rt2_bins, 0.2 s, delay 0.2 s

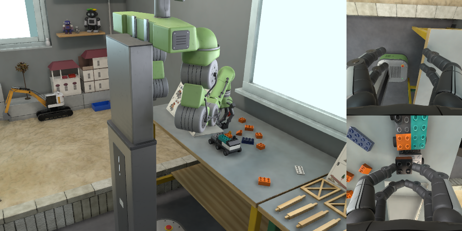R 400 40 112, 0 -1 -100, -100 5 0, 25, tips 19 -20 146, 18 20 147, -18 5 141, -18 -5 141. L 148 594 59, 0 0 -100, 100 1 0, 72, tips 18 44 147, 18 -44 146, -18 -43 147, -18 43 147. Base. Camera -559 -1125 798, 46 79 -40, 87 -49 2

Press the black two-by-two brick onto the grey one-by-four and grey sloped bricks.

0 128 128 127 128 128 128 235 128 128 128 128 128 128 128 128 128 128 128 128 128 128 128 128 128 128 110 128 128 128 128 128 128 128 128 128 128 128 128 128 128 128
